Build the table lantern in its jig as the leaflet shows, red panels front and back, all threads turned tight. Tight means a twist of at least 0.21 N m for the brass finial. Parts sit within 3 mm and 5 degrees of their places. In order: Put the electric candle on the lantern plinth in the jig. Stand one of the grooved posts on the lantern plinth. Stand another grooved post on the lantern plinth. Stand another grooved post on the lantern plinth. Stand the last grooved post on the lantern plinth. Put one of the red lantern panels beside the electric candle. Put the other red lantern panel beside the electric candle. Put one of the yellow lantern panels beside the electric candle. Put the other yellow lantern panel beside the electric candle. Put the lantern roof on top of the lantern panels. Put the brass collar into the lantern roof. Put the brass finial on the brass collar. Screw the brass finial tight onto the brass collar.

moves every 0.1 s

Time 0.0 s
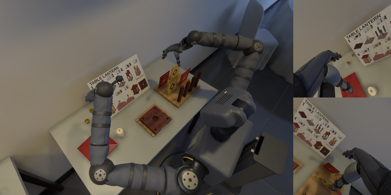C552 R539662449500600500421500562096t515488623i521606624m504606625r487607622l472604602e638622424 L439667370500600500579500438096t515512623i521394624m504394625r487393622l472396602e457659284

hold
hold
R502499501
R506499503499502501500
R510499504499503502500
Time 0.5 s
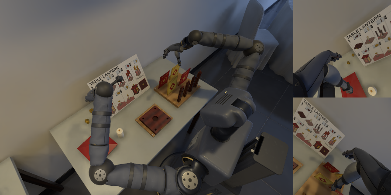C552 R540662449499600499423500563096t515488623i521606624m504606625r487607622l472604602e639623424 L439667370500600500579500438096t515512623i521394624m504394625r487393622l472396602e457659284

R513499506498503503500
R516498507497504503500e516510499
R519499507496505504500e518511498
R521500507496505505500e521516499
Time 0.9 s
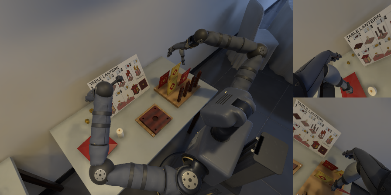C552 R547661452493600495427498568096t515488623i521606624m504606625r487607622l472604602e646627423 L439667370500600500578500438096t515512623i521394624m504394625r487393622l472396602e457659285

R522502506496505505500e521520501
R521504506494505505500e521524502
R520507504493505506500e520528503
R518509502492504507500e519532504
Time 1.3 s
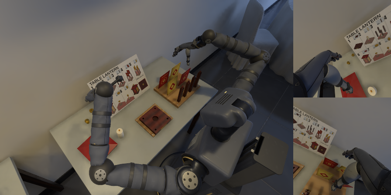C552 R556663454483598487432498574096t515488623i521606624m504606625r487607622l472604602e655638424 L439667370500600500579500438096t515512623i521394624m504394625r487393622l472396602e457659285

R514510499492503507500e516533505
R510511496492501506500e511535507
R505512492491499506500e507538509
R499513489491497507500e502540511
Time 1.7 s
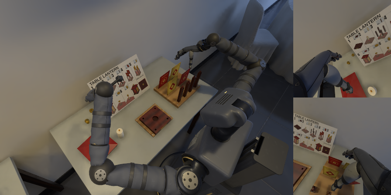C552 R559667452474593476433500574096t515488623i521606624m504606625r487607622l472604602e661655427 L439667370500600500579500438096t515512623i521394624m504394625r487393622l472396602e457659285

R493512485491496507500e495538513
R487510480492494506500e489537516
R482508475493492505500e482535517
R478505471494490504500e476532519 Le500501500
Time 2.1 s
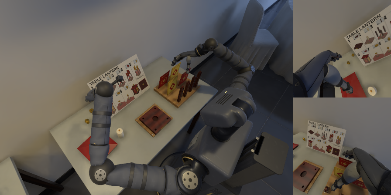C552 R553672441467586461426502567096t515488623i521606624m504606625r487607622l472604602e656671434 L439667370500600500579500438096t515512623i521394624m504394625r487393622l472396602e457659285

R476503468496488504500e471527519
R474498464498486503500e464521520
R474496460499486502500e460515519
R474493457502486501500e458508518
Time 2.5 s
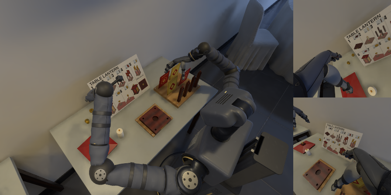C552 R543671427472584453415501552096t515488623i521606624m504606625r487607622l472604602e641680442 L439667370500600500579500438096t515512623i521394624m504394625r487393622l472396602e457659285

R476493455504485500500e456501516
R479492454506485500500e455494513
R482492455507486499500e456487510
R486492456509487499500e459481507
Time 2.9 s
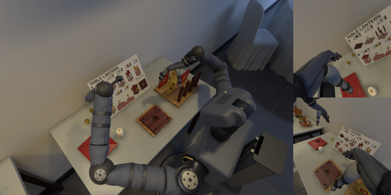C552 R533668405485589457405498530096t515488623i521606624m504606625r487607622l472604602e621678448 L439667370500600500579500438096t515512623i521394624m504394625r487393622l472396602e457659285

R490494457511488498500e462478504 Le500500499
R492496460512489498500e464474501
R494497464512490498500e466475499
R497498467512491498500e469473496
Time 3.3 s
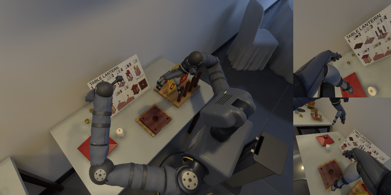C552 R530667391493595470401497515096t515488623i521606624m504606625r487607622l472604602e605667449 L439667370500600500579500438096t515512623i521394624m504394625r487393622l472396602e457659285

R499500471512493498500e474472494
R500501475512494498500e479474494
R500501479511495498500e481476493
R500502483510496499500e485478492
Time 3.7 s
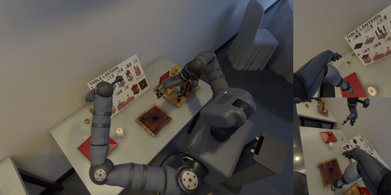C552 R530667379499599489400499505096t515488623i521606624m504606625r487607622l472604602e595655446 L439667370500600500579500438096t515512623i521394624m504394625r487393622l472396602e457659285

R501502487508497499500e490481493
R502502490507498499500e491485494
R501502493506498499500e493488495
R500501495504499500500
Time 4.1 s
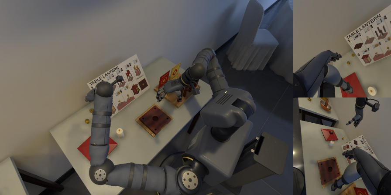C552 R530668376500600499400500502096t515488623i521606624m504606625r487607622l472604602e591648443 L439667370500600500579500438096t515512623i521394624m504394625r487393622l472396602e457659285

hold
hold
R501500500
hold
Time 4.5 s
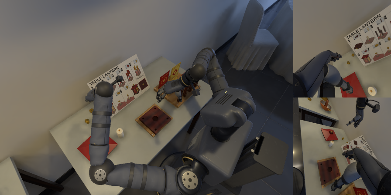C552 R531668375500600500400500502096t515488623i521606624m504606625r487607622l472604602e590647443 L439667370500600500579500438096t515512623i521394624m504394625r487393622l472396602e457659285

R500500500
R497501499t500505501i500495501m500494500r500494500l500496502 L499499497500501500500
R488504497t500512501i500488501m500488500r500488500l500491505 L495498488500505500500
R477508495t500512501i500486501m500488500r500488500l500493504 L489498477500509500500
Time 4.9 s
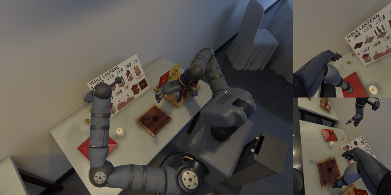C552 R528669375500600500400500502090t515494624i521599626m504600625r488600622l472600605e588648443 L438666368500600500576500436096t515512623i521394624m504394625r487393622l472396602e457659282

R463514491t500512500i500489500m500488500r500488500l501494503 L482497463500514500500
R454519488t500502500i500500499m500499500r500494500l501494502 L477495454500517500500
R452522488t500511500i500495500m500497500r500494500l500493502 L476495451500518500500
R452523489t500505500m500495500l500497501 L477495451500519499500
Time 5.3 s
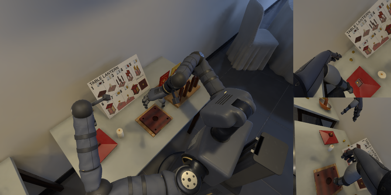C552 R510676371501600500400501501071t515505625i521590625m504592625r488589622l473590608e574651438 L429665350500600500559500419096t515512623i521394624m504394625r487393622l472396602e457663267

R454525490m500495500l500497501 L477494452500519500500e506504468
R455527489t500502500m500499500 L477495452500519500500
R455528489t500513499i500494500m500498500 L477495452500519500500
R456530490t500499500i500500499 L477495452500519500500
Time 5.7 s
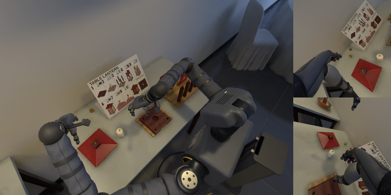C552 R488690366501600500400501502054t515516624i521582626m504586625r488586622l473588609e560656432 L418662326500600501530500405096t515512623i521394624m504394625r487393622l472396602e459665256

R457531491i500501500e474513481 L477495452500519500500
R458532490i500503500 L478495453499519500500
R458532490500499501500 L479494455499518500500
R460533491 L481495460499516501500
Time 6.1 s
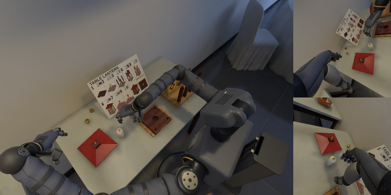C552 R469704361501600500400501501062t515508624i521585625m504585625r488586622l473588609e548663423 L408660306501600501503501400096t515512623i521394624m504394625r487393622l472396602e460662255

R462533492 L486497471500511501500
R467530493 L492498483499507500500
R477521495
R486512497 L500499499
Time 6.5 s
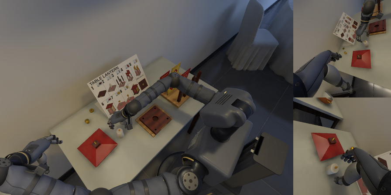C552 R457715359501600500400501501062t515508624i521585625m504585625r488586622l473588609e541671415 L405660299501600500494500400096t515512623i521394624m504394625r487393622l472396602e460658259

R494505499
hold
hold
hold
R502506501t500505500i500495500m500495500r500495500l500496500
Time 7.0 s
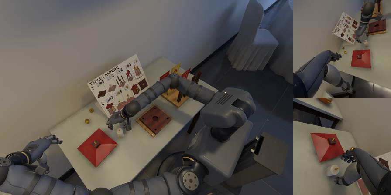C552 R456716358500600500400500501062t515508624i521585625m504585625r488586622l473588609e540672414 L405659299500600500494500400096t515512623i521394624m504394625r487393622l472396602e460657259

R503512501t500507500i500496500m500498500l500495500
R502518501t500503500m500497500r500498500l500498500e500507501
R500521500t500506500i500496500m500497500r500498500l500499500e500508500
R500523500t501514498i500492499m500494499r500499500e500510500
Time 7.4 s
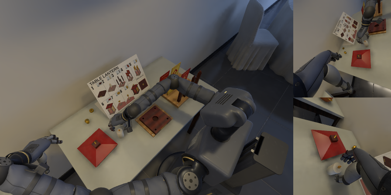C552 R457722359500600500400500501053t515513625i521581625m504582625r488582622l473584610e540675414 L405659299500600500494500400096t515512623i521394624m504394625r487393622l472396602e460657259

R501523500t500503500i500498500m500499500r500494500l500494500
R500517500t500510498i500494499m500495499r500491500l500492500
R500511500t499501500i500496500m500495500r500495500l500497500
R500505500r500495500l500497500
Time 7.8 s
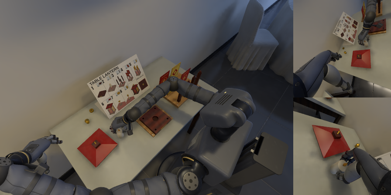C552 R457730359500600500400500501036t515523623i521574625m504575625r488574622l473576610e540679414 L405659299500600500494500400096t515512623i521394624m504394625r487393622l472396602e460657259

Rt500496501i500502501m500496501r500495500l500497500
Rm500496500r500495500
Rm500495500r500495500l500496500
Rm500495500r500495500l500496500
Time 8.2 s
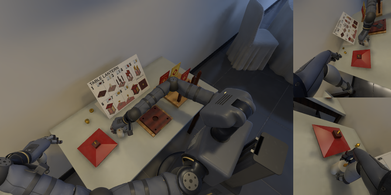C552 R456731359500600500400500501039t515520624i521576626m504570625r488568622l472573610e540679414 L405659299500600500494500400096t515512623i521394624m504394625r487393622l472396602e460658259

R501500500t500506499i500496499m500499499r500499500
Rt501515497i500491498m500498499
Rt501517497i500491499
Rt501515497i500493499m500494498
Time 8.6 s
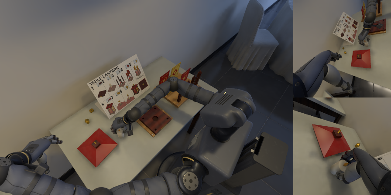C552 R457731359500600500400500501034t516523624i521573625m504571625r488567622l472570610e540679414 L405659299500600500494500400096t515512623i521394624m504394625r487393622l472396602e460658259

Rt501517496i499491498m500493498
hold
Rt501518496i499489498m500491498r500498500l500497500
R500499500i500489498
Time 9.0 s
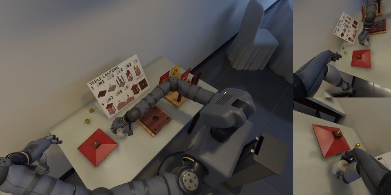C552 R457731359500600500400500501033t516524624i521572625m504570625r488567622l472569610e540679414 L405659299500600500494500400096t515512623i521394624m504394625r487393622l472396602e460658259

R500493500
R500485500
R500477500
R500472500
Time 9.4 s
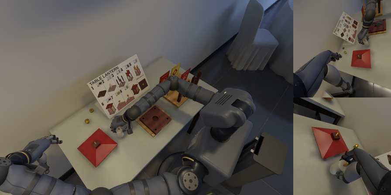C552 R456727359500600500400500501033t516523624i521572625m503570626r488565622l472567610e540677415 L405660299500600500494500400096t515512623i521394624m504394625r487393622l472396602e460658259

R500477500
R501485500t500522494i499488498m501491497
R501493500t501524493i499487497
Rt501527491i500485496m501490496
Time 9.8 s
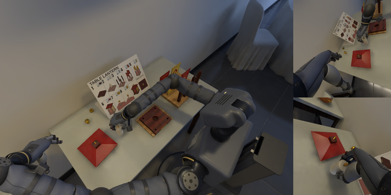C552 R457718359500600500400500501032t515524624i521572625m504570626r488565622l472567610e540673415 L405659299500600500494500400096t515512623i521394624m504394625r487393622l472396602e460658259

hold
R500500500m501489496
Rt502526492 B500500499
B498500491
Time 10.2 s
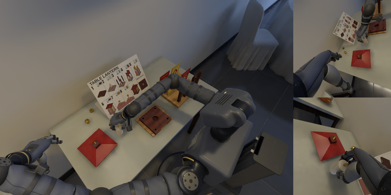C552 R457718359500600500400500501032t515524624i522572625m504570625r488565622l472567610e540673415 L405659299500600500494500400096t515512623i521394624m504394625r487393622l472396602e460658259

B495500475
R501499501 L501499502 B491500458
R502499503 L502498504 B489501444
B487501436
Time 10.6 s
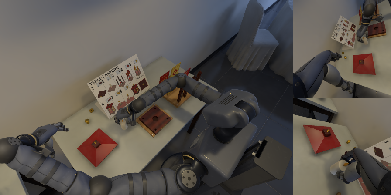C552 R463719368500600500400500509032t515524624i522572625m504570625r488565622l472567610e555673417 L406660314501600500486500401096t515512623i521394624m504394625r487393622l472396602e457657272

R502499501500501500500 L502499502 B486501434
B487501438
R500499499 L500500498 B489501445
R499500500 B491500458
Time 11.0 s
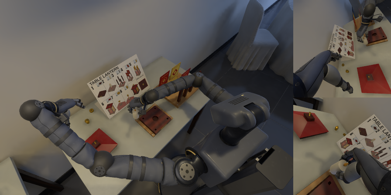C552 R483718389500600500405500531032t515524624i522572625m504570625r488565622l472567610e579673417 L416659348500600500465500406096t515512623i521394624m504394625r487393622l472396602e456657293

L499500499 B494500474
R499500498 L499500498
R498500497 L498501497501500500500
hold
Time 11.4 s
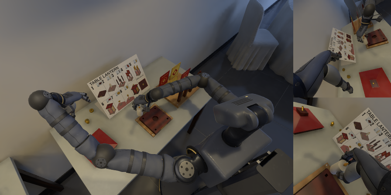C552 R488718393500600500407500536032t515524624i522572625m504570625r488565622l472567610e585673416 L419659355500600500460500408096t515512623i521394624m504394625r487393622l472396602e456658298

R500500500500499500500
hold
R501499501500500500500t503526492i498485496
L501499500
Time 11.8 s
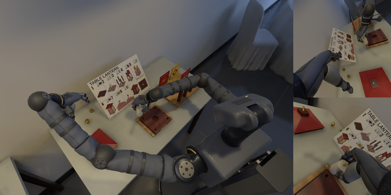C552 R487718393500600500406500535032t515524624i522572625m504570625r488565622l472567610e585673416 L418659355500600500461500408096t515512623i521394624m504394625r487393622l472396602e456658298

hold
hold
hold
R511499498500502500500
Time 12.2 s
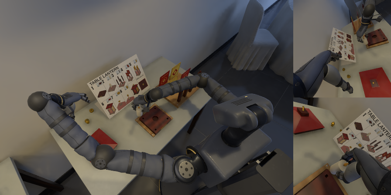C552 R487718393500600500406500535032t515524624i521572625m504570625r488565622l472567610e585673416 L418659355500600500461500408096t515512623i521394624m504394625r487393622l472396602e456658298

R523499496500504500500
R536498493500506500500
R546498491500509500500
R549498491500509500500
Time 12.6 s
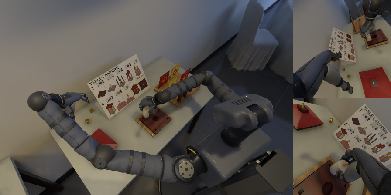C552 R501718390500600500410500544032t515524624i521572625m504570625r488565622l472567610e593673422 L418659355500600500461500408096t515512623i521394624m504394625r487393622l472396602e456658298

R545500491500508500500e523496511
R529505494499506500500e514498506
R513509497
R504507499
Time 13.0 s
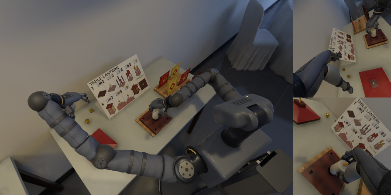C552 R515720387499600500414499551032t515524624i521572625m504570625r488565622l472567610e601673425 L419659355500600500461500408096t515512623i521394624m504394625r487393622l472396602e456658298

R501503500500500499500
hold
hold
hold
R500501500
